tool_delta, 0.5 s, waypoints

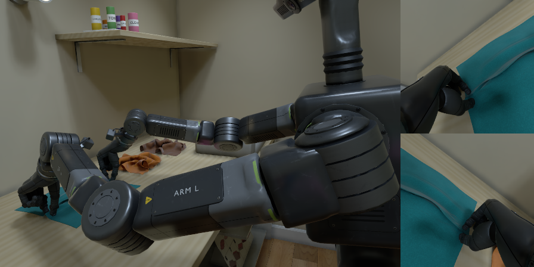R -318 376 934, -3 100 -6, -92 0 39, 1, tips 15 33 125, 16 54 126, 6 43 74, -10 40 66, -21 39 60. L -410 376 710, 3 100 7, 92 0 -39, 1, tips 15 -36 125, 15 -60 126, 6 -44 75, -10 -40 66, -21 -40 60. Base. Camera 1191, 0 24 97, 100 2 0

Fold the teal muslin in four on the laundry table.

R499499507501500500499t503530487i506468485m500500497r500500497l501500496 L499502508498500500499t502480494i503515495m500500497r500500498l500500498 B500500500
